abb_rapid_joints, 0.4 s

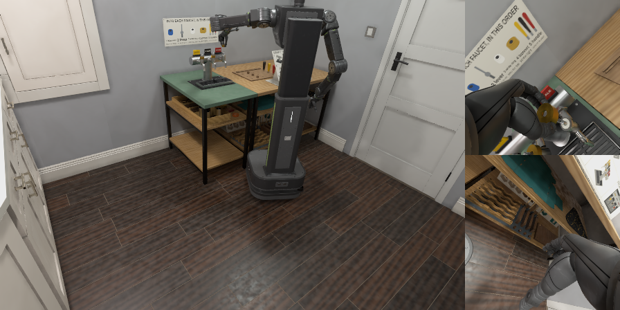R joints -40 13 0 83 1 -11 -2, 163 -299 660, -7 -19 -98, 99 13 -10, 81, tips 13 -10 103, 18 89 104, 3 90 105, -10 90 102, -24 88 86. L joints 54 73 -62 103 47 -65 61, 536 413 1064, 1 0 -100, -92 -40 -1, 29, tips 13 -18 104, 20 -60 105, 5 -60 105, -8 -36 47, -18 -35 43. Torso joints 863. Base. Camera -1793 637 1515, 83 -12 -55, -12 -99 5
T_ROB_R: MoveAbsJ [-39.8,12.7,0.2,83.4,1.1,-11.4,-1.7], vmax, fine, tool0;
T_ROB_R: g_MoveTo 80.6;
T_ROB_R: Set_thumb [12.7,-10.4,103.3];
T_ROB_R: Set_index [17.7,89.0,104.2];
T_ROB_R: Set_middle [3.4,89.7,105.3];
T_ROB_R: Set_ring [-10.5,90.0,102.2];
T_ROB_R: Set_little [-23.6,87.9,85.7];
T_ROB_L: MoveAbsJ [54.1,73.0,-61.9,103.4,46.9,-64.6,60.5], vmax, fine, tool0;
T_ROB_L: g_MoveTo 29.3;
T_ROB_L: Set_thumb [13.3,-17.7,104.4];
T_ROB_L: Set_index [20.0,-59.6,105.2];
T_ROB_L: Set_middle [5.1,-59.6,105.1];
T_ROB_L: Set_ring [-8.2,-36.0,47.0];
T_ROB_L: Set_little [-18.5,-35.4,42.9];
Set_torso [862.8];
Set_base [0.0,0.0,0.0];

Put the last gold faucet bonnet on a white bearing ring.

T_ROB_R: Set_thumb [12.5,-10.3,103.3];
T_ROB_R: Set_index [17.8,89.0,104.3];
T_ROB_R: Set_middle [3.3,89.6,105.3];
T_ROB_R: Set_ring [-10.6,89.9,102.2];
T_ROB_R: Set_little [-23.7,87.8,85.8];
T_ROB_L: MoveAbsJ [53.2,72.4,-62.3,102.7,45.7,-64.0,61.8], vmax, fine, tool0;
T_ROB_L: g_MoveTo 14.9;
T_ROB_L: Set_thumb [15.1,-33.7,100.4];
T_ROB_L: Set_index [18.8,-51.1,104.0];
T_ROB_L: Set_middle [5.0,-52.2,102.9];
T_ROB_L: Set_ring [-8.2,-35.6,47.3];
T_ROB_L: Set_little [-18.2,-35.5,43.0];
